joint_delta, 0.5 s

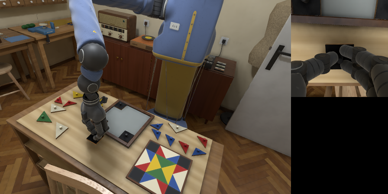R joints 104 23 -123 80 -65 16 67, 903 -163 79, 1 0 -100, 16 99 0, 3, tips 0 -14 176, 15 9 177, -15 13 179. Torso joints 687. Base. Camera 1279 177 663, -76 -25 -60, -38 92 9

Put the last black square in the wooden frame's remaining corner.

R515522541691487435673497t500502499i500500500m500497499 B500500500
